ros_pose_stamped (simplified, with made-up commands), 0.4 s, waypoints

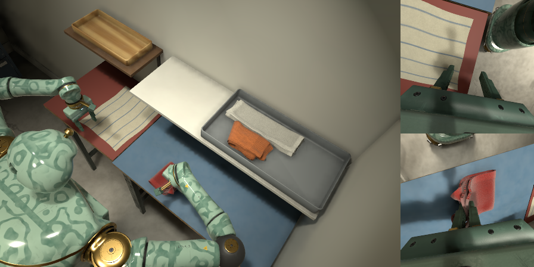R 437 -164 857, 12 25 -96, 2 97 25, 9. L 409 306 881, -2 -15 -99, -100 2 1, 60. Base. Camera 96 -479 1960, 45 29 -84, 60 -80 5
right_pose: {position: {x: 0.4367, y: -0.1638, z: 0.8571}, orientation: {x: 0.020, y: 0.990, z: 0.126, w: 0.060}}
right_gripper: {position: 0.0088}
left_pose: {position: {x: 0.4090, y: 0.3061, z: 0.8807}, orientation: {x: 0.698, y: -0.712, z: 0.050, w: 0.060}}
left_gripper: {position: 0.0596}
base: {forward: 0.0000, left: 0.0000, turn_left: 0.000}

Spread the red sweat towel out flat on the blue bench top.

right_pose: {position: {x: 0.4211, y: -0.1336, z: 0.9256}, orientation: {x: 0.120, y: 0.984, z: 0.115, w: 0.069}}
right_gripper: {position: 0.0052}
left_pose: {position: {x: 0.4090, y: 0.3063, z: 0.8806}, orientation: {x: 0.698, y: -0.712, z: 0.050, w: 0.060}}
